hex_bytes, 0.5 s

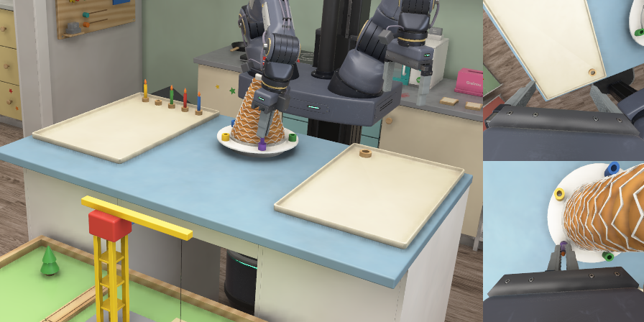R 84 624 1689, -15 98 9, 50 0 86, 9. L 410 487 1621, 0 100 0, -49 0 87, 110. Base. Camera 704, 2 39 92, 100 -5 0

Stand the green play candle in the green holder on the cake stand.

81D7F874C800800800D2580080080080080080000D800800800
